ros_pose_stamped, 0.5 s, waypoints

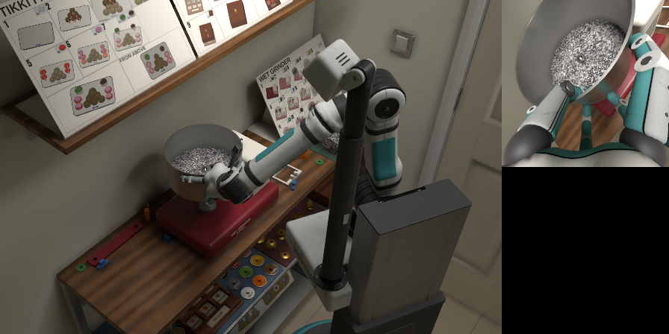R 328 373 1139, 79 -1 -61, -61 1 -79, 54, tips 0 3 139, 89 -22 144, 27 43 148, -27 43 149, -88 -24 145. Base. Camera -821 722 2286, 68 -28 -68, -37 -93 0
pose: {position: {x: 0.3283, y: 0.3729, z: 1.1394}, orientation: {x: -0.630, y: 0.638, z: -0.316, w: 0.310}}
gripper: {position: 0.0538}
thumb: {thumb_x: 0.0000, thumb_y: 0.0029, thumb_z: 0.1391}
index: {index_x: 0.0891, index_y: -0.0221, index_z: 0.1438}
middle: {middle_x: 0.0272, middle_y: 0.0429, middle_z: 0.1476}
ring: {ring_x: -0.0272, ring_y: 0.0431, ring_z: 0.1487}
little: {little_x: -0.0880, little_y: -0.0237, little_z: 0.1445}
base: {forward: 0.0000, left: 0.0000, turn_left: 0.000}

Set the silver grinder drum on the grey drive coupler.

pose: {position: {x: 0.3271, y: 0.3722, z: 1.0614}, orientation: {x: -0.621, y: 0.628, z: -0.335, w: 0.327}}
gripper: {position: 0.0386}
thumb: {thumb_x: 0.0000, thumb_y: 0.0166, thumb_z: 0.1271}
index: {index_x: 0.0749, index_y: -0.0261, index_z: 0.1487}
middle: {middle_x: 0.0250, middle_y: 0.0332, middle_z: 0.1470}
ring: {ring_x: -0.0226, ring_y: 0.0303, ring_z: 0.1472}
little: {little_x: -0.0730, little_y: -0.0285, little_z: 0.1487}
base: {forward: 0.0000, left: -0.0002, turn_left: 0.000}
